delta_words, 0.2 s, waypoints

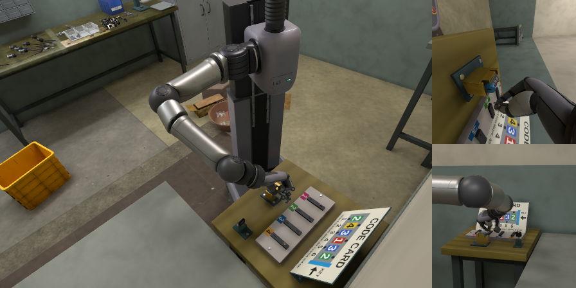R 131 645 413, 44 79 -44, 81 -13 57, 0, tips 12 35 104, 14 45 105, 6 36 58, -8 35 51. Base. Camera 695, -8 70 71, 99 11 0

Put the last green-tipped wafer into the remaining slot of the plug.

R up 3 tipaway 1 cw 8t501505499i501497499m500500500r500500500 B500500500
